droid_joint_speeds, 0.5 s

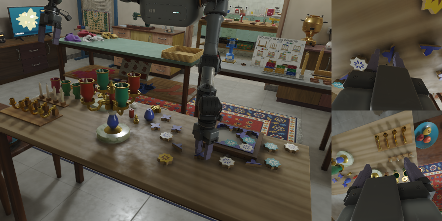R joints 109 92 -102 121 -82 -7 130, 404 -473 357, 31 -3 -95, -19 -98 -3, 94. L joints 20 3 10 65 10 -86 -55, 535 346 25, 0 0 -100, -57 -82 0, 40. Torso joints 515. Base. Camera 1406 461 605, -86 -28 -42, -33 94 6

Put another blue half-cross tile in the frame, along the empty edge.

[0.00, 0.00, 0.00, 0.00, 0.00, 0.00, 0.00, 0.00, -0.01, 0.00, -0.01, 0.07, 0.00, -0.06, 0.00, 0.73, 0.000, 0.000, 0.000, 0.000]
